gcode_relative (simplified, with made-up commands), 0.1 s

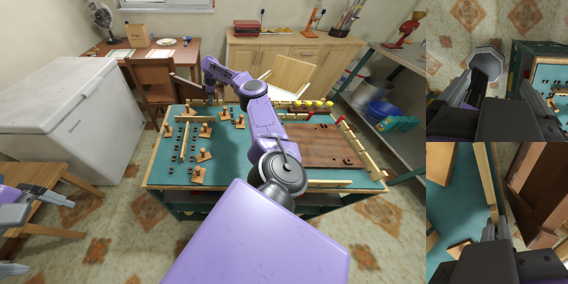R 547 -624 44, 0 -1 -100, 59 -81 0, 9. L 370 110 251, 0 0 -100, 48 -88 0, 94. Base. Head -52 52. Camera 96 -60 565, 38 -49 -78, -79 -61 0

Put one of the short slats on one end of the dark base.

T1 G91 G1 X-2.0 Y0.9 Z18.0 A0.0 B0.0 C0.6 S0.4
